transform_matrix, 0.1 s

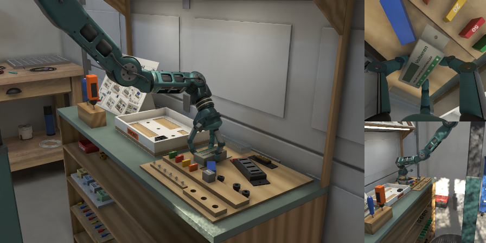R 556 -109 878, 0 -1 -100, -7 100 -1, 67, tips 0 -48 152, 34 20 151, -33 19 151. Base. Camera -194 -1018 1389, 55 77 -32, 81 -58 -1
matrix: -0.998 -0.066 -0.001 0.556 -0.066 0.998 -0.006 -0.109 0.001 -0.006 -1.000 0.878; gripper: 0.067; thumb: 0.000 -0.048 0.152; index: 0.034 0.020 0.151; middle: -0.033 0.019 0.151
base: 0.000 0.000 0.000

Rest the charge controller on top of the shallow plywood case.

matrix: -0.998 -0.066 -0.001 0.557 -0.066 0.998 -0.005 -0.109 0.001 -0.005 -1.000 0.878; gripper: 0.049; thumb: 0.000 -0.026 0.148; index: 0.022 0.010 0.148; middle: -0.023 0.010 0.148
